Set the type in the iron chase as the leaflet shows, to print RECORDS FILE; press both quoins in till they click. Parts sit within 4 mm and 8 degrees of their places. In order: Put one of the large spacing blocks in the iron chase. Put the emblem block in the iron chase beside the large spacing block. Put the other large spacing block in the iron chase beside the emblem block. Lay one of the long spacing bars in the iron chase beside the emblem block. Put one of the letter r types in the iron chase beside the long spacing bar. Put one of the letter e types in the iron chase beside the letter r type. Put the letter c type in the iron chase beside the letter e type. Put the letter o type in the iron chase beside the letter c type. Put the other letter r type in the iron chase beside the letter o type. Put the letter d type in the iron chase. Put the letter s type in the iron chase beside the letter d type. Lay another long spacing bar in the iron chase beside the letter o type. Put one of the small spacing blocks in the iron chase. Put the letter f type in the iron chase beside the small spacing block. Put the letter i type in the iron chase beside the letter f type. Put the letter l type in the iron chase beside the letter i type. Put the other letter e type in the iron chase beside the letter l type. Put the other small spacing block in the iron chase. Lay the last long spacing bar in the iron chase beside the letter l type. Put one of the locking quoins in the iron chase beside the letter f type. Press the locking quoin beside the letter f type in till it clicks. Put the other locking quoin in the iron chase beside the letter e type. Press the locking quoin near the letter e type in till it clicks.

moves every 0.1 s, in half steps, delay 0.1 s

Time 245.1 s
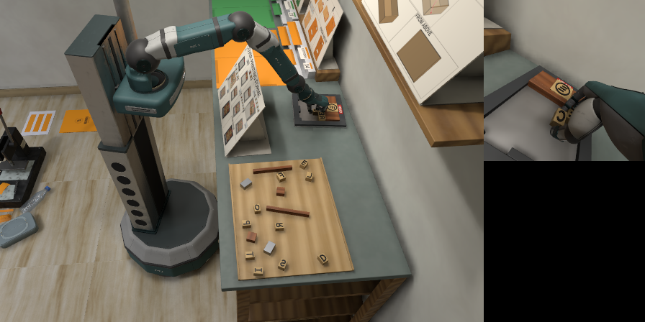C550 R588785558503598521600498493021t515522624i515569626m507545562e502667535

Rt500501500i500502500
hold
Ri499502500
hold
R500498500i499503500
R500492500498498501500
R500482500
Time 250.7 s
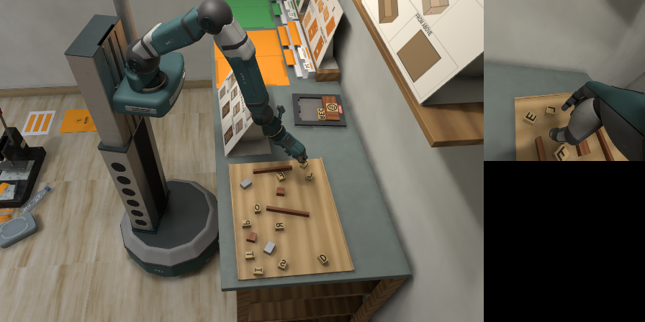C550 R551764470520596520572500431026t515518624i515576626m506543574e484634493

R406528402510544488500
R407528404507544487500
R407526404507542487500
R405526405505542488500
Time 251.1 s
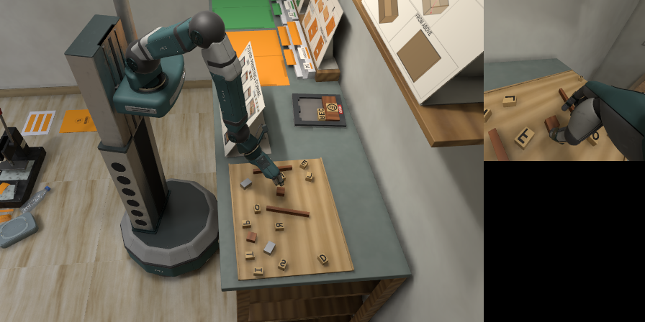C550 R532769451535592518546500411026t515518624i515576626m506543574e479637480

R409530408504542487500
R424538424503534489500
R447542446501524493500
R471530470500512496500
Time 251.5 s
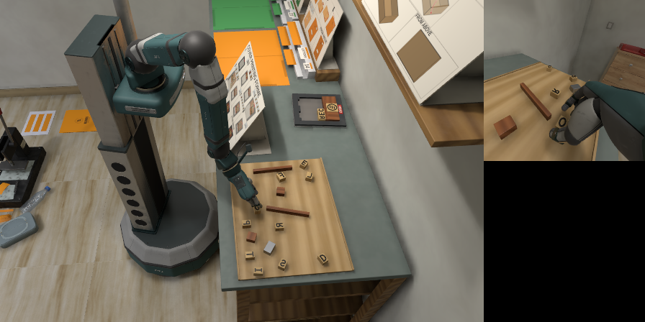C550 R516776434547588511521501402026t515518624i515576626m506543574e473643466

hold
hold
hold
hold
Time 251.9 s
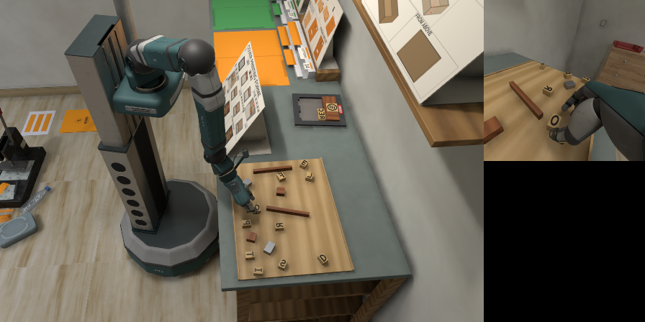C550 R514779431548587509517500402026t515518624i515576626m506543574e473647463

R499500498
hold
R500500500500500500500
R500502500
R504512500499500498500
R510522502501500497500
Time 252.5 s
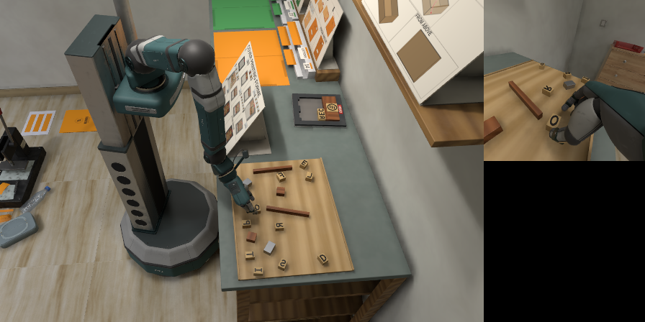C550 R514779431548587509517500402026t515518624i515576626m506543574e472647462

R513528502500502496500
R512526501500502496500
R507516501
hold
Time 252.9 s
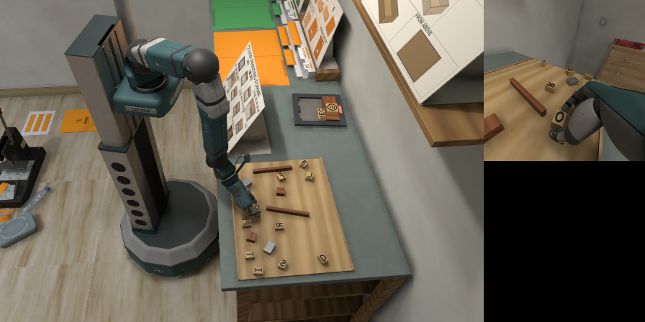C550 R516784431551586509517500401026t515518624i515576626m506543574e475653461

R499500503500500500500
R498500501
R500500500
hold
Rt501506500i500494500
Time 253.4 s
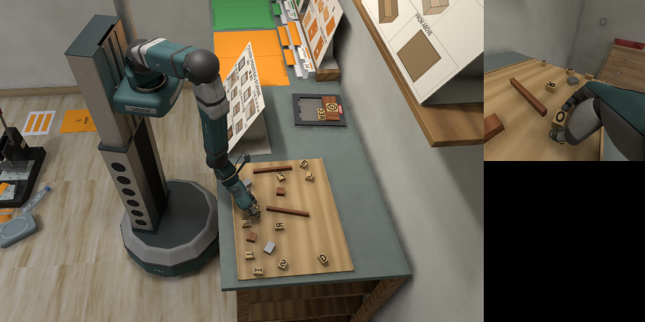C550 R516785431551586509517500401026t515518624i515576626m506543574e475654461

hold
Ri500494499
Rt500504500i500493499
Rt500503500i500494500
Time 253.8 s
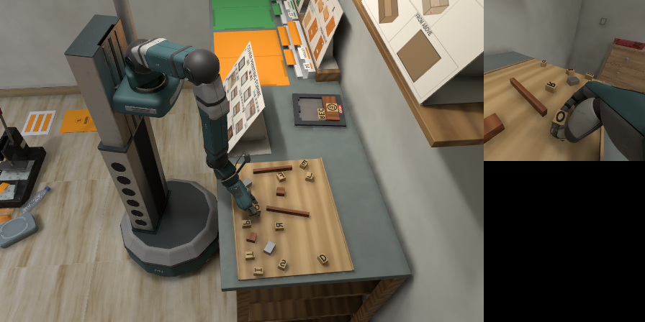C550 R516785431551586509517500401017t515524624i515570625m506543574e475654461

Rt500503500i500496500
Rt500502500i500499500
Rt500504499i501497499m500500498
Rm500500497
Rt500506499i500494499m500500497
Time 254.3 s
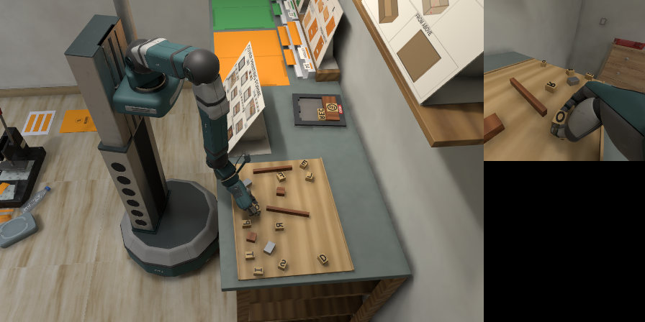C550 R516784431551586509517500401015t515525624i515567626m506543574e475653461

Ri500494499m500500497
Rm500500497
Rm500500497
Rm500500497
R500502500
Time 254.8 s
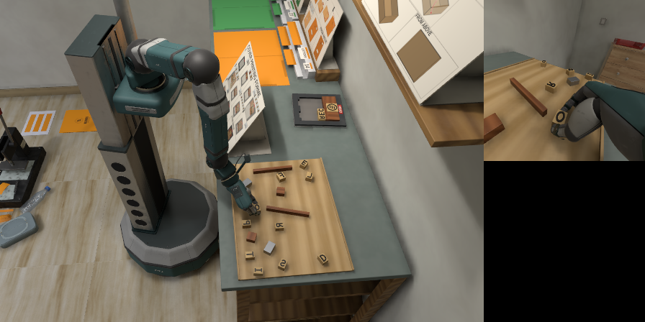C550 R516784431551586509517500401014t515526624i515567626m506543568e475654461

R502502499497492508500
R506500499494478523500
R506500499491468534500
R506498499489462535500
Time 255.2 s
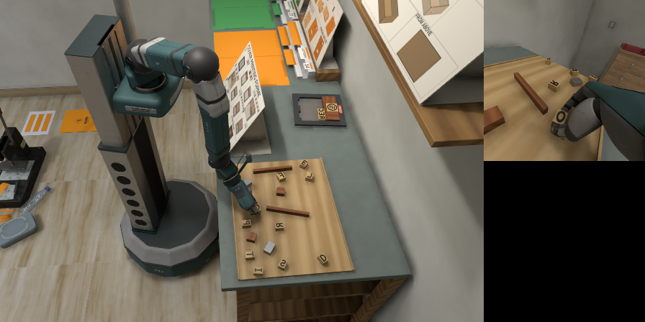C550 R517785431540591511527499404014t516526624i515567625m506543567e475652462

R507498501488460533500
R507500501486458530500
R507500501483458527500
R506500503482458525500
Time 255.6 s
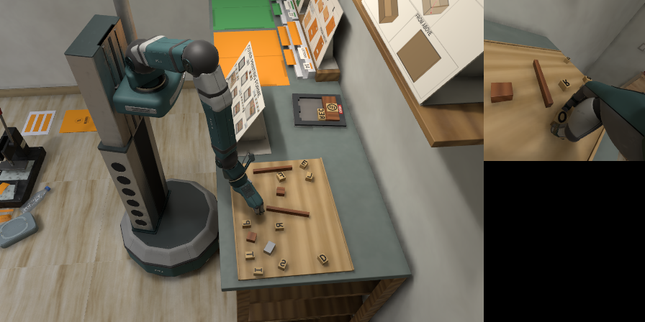C550 R517785431514599509555500416014t515526624i515567625m506543567e475649464

R505498504485466519500
hold
R500490500
R500476500500500500500
